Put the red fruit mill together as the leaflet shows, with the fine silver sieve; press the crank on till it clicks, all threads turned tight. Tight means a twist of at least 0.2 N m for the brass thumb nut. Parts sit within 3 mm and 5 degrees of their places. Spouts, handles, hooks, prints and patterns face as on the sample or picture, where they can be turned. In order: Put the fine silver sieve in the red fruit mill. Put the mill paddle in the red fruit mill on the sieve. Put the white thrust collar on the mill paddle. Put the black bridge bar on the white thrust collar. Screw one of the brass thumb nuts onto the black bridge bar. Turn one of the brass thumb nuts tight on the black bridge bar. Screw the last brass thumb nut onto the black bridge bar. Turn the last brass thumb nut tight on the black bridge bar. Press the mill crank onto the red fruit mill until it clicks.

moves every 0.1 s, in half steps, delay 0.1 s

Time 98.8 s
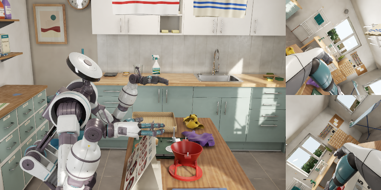C515 R510613547576505564565498424119t521486652i530630654m506630655e407715554 L529610764529500404404496471119t521513652i530370654m506370654e436713818

hold
R500498500 L500496500
R500488500e492488496 L500488500e489482516
R498478501e485474494 L497476500e481466524
R496466501e484464495 L496466501e476454525
R497458500e486456495 L497460500e481448522
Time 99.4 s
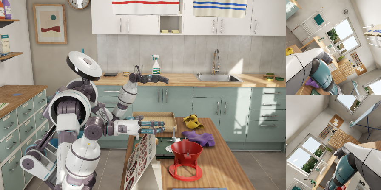C515 R510610547576505564565498424119t521486652i530630654m506630655e406712553 L529606763529500404404496471119t521513652i530370654m506370654e434709820

R500450500e490448490 L500450500e484440522
R500444500500500500500e492444486 L500442500500500500500e490434523
R500444500e494446489 L500444500e491438522
R500450500e495452494 L500450500e491444514
R500456500e496456498 L500456500e490450510
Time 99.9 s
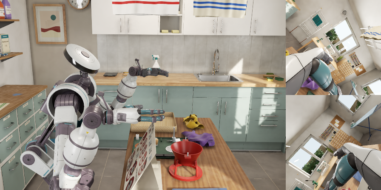C515 R509596547576505564565498424119t521486652i530630654m506630655e404699551 L529593763529500404404496471119t521513652i530370654m506370654e431694826

R500456500e496456498 L500456500e490450507
R500454500e496456498 L500454500e490450507
R500452500e496454498 L500452500e490448507
R499452498499500498500e497454500 L500452500500500497500e490448507
R499452498e497454500 L500452500e490448507
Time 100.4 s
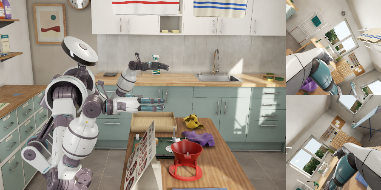C515 R509584547576505564565498424119t521486652i530630654m506630655e403687550 L528580763529500404404496471119t521513652i530370654m506370654e429680828

R500454500e499454498 L500452500e493448508
R500456500e500456500 L498454501e494450505
R500456500e498456501 L498456501e494450505
R498454501e498456501 L500456500e491448504
R498454501e497456502 L500456500e491448504
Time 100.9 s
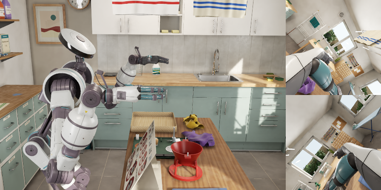C515 R509572547576505565565497424119t521486652i530630654m506630655e403675550 L528568764529500404404497471119t521513652i530370654m506370654e427667830

R499456498e498456504 L500456500e490448503
R499456498e498454504 L498454501e488448504
R500456500e498454504 L500456500e487446502
R501458502e496454505 L500458500e485446504
R500460500e495456506 L500462500e482446503
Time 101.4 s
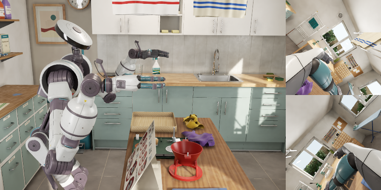C515 R509560547576505565565497424119t521486652i530630654m506630655e403664551 L528557763529499404404497471119t521513652i530370654m506370654e424654830

R502468499e491462512 L503470500e478452501
R504482499e489470516 L503482500500500503500e476460498
R504494499501500502500e490480510 L503494500e480474500
R503504500 L504504499e488490504
R503504500500500503500 L504506499e498498504
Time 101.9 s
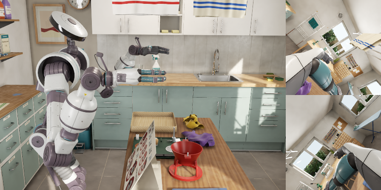C515 R510555547576505565565498424119t521486652i530630654m506630655e401655553 L529552764529500404404496471119t521513652i530370654m506370654e419643830

hold
hold
hold
B500499500
R498496501 B502496498
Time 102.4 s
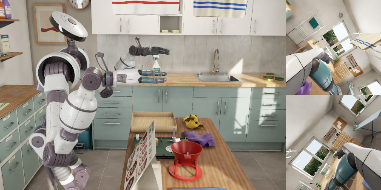C515 R510556547576506565565498424119t521486652i530630654m506630655e400655553 L529552763529500404404496471119t521513652i530370654m506370654e419643831

B505491496
B508485493
B510479491
B512474488
B514470486
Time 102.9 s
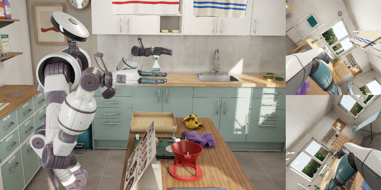C515 R510555538578506563563498422119t521486652i530630654m506630655e401654547 L534552754527500404404496473119t521513652i530370654m506370654e424643825

B516467485
B518465484
B519463483
B519461482
B519461482
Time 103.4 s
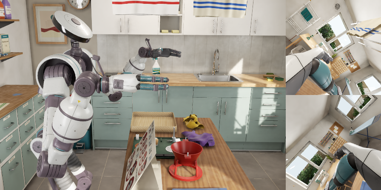C515 R511555512581506558559498419119t521486652i530630654m506630655e402654528 L547552726521500402402496479119t521513652i530370654m506370654e440643804

B518462482
B517464483
B516466484
B515469486
B514473488
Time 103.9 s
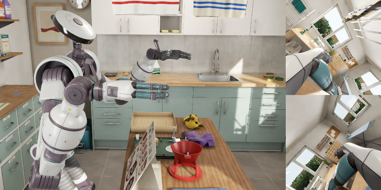C515 R509555485584506553554498416119t521486652i530630654m506630655e401654508 L558552696515500401401496485119t521513652i530370654m506370654e457643781

B511478490
B509483492
B506488494
B503493497
hold
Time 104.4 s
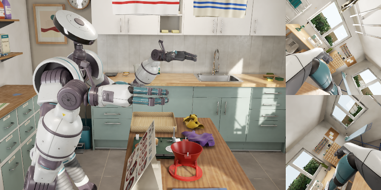C515 R508555471586506551551498414119t521486652i530630654m506630655e401654496 L564552681512500401401496488119t521513652i530370654m506370654e466643767

hold
hold
hold
hold
hold
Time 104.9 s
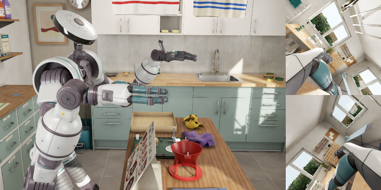C515 R508555471586506551551498414119t521486652i530630654m506630655e401654495 L564552681512500401401496488119t521513652i530370654m506370654e466642766

hold
hold
hold
Li499500500m500502500
Li497500500m500524498
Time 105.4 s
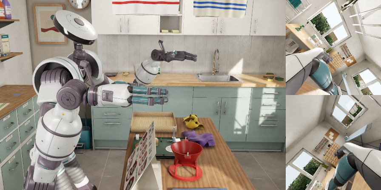C515 R508555471586506551551498414119t521486652i530630654m506630655e401654495 L564552681512500401401496488119t521514652i530370654m506370654e466642766

Li494500500m500554482
Li493500499m502566454
Lm503547449
Lm502520464
hold
